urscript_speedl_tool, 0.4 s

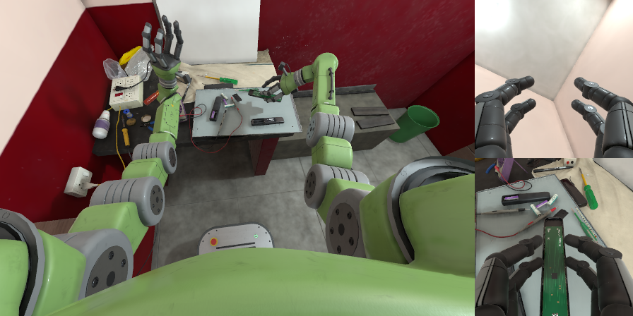R 131 569 637, -73 65 23, 30 0 96, 28, tips 18 -22 146, 18 22 147, -18 24 147, -18 -24 147. L -208 260 545, 25 -97 7, 36 16 92, 54, tips 18 35 146, 18 -35 147, -18 -34 146, -18 35 146. Camera 1389, 0 89 46, 100 0 0

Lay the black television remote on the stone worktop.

speedl(in_tool([-0.080, 0.010, 0.062, -0.01, -0.01, -0.01]), a=5) # right
rq_move(197) # right
set_thumb([0.000, 0.000, 0.000]) # right
set_index([0.000, 0.000, 0.000]) # right
set_middle([0.000, -0.003, -0.001]) # right
set_ring([0.000, 0.003, 0.000]) # right
speedl(in_tool([0.000, 0.000, 0.000, 0.00, 0.00, 0.00]), a=5) # left
rq_move(146) # left
set_thumb([0.000, 0.000, 0.000]) # left
set_index([0.000, 0.000, 0.000]) # left
set_middle([0.000, 0.000, 0.000]) # left
set_ring([0.000, 0.000, 0.000]) # left
